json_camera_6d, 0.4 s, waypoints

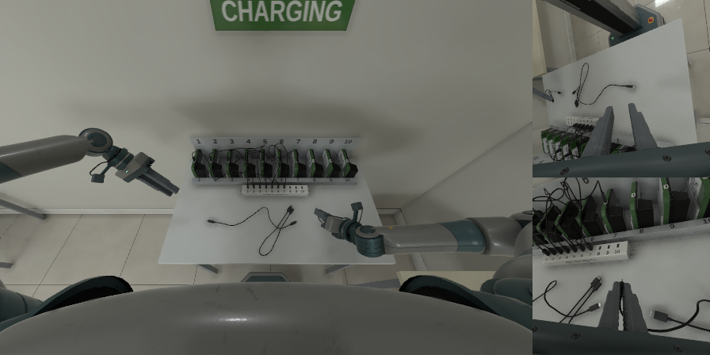R 223 148 758, -28 -13 95, 93 23 30, 7. L -353 51 670, 55 58 60, -83 31 46, 28. Base. Head 0 56. Camera 804, 0 -56 -83
{"right": {"position": [0.223, 0.148, 0.758], "rotation": [0.256, -0.965, -0.057, 0.925, 0.228, 0.303], "gripper": 0.007}, "left": {"position": [-0.353, 0.051, 0.670], "rotation": [-0.080, 0.749, -0.658, -0.833, 0.312, 0.457], "gripper": 0.028}, "base": [0.000, 0.000, 0.000], "head": [-0.002, 0.977]}

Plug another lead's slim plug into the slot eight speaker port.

{"right": {"position": [0.225, 0.090, 0.757], "rotation": [0.736, -0.674, 0.063, 0.639, 0.723, 0.261], "gripper": 0.000}, "left": {"position": [-0.353, 0.051, 0.670], "rotation": [-0.080, 0.749, -0.658, -0.834, 0.311, 0.456], "gripper": 0.028}, "base": [0.000, 0.000, 0.000], "head": [-0.001, 0.976]}
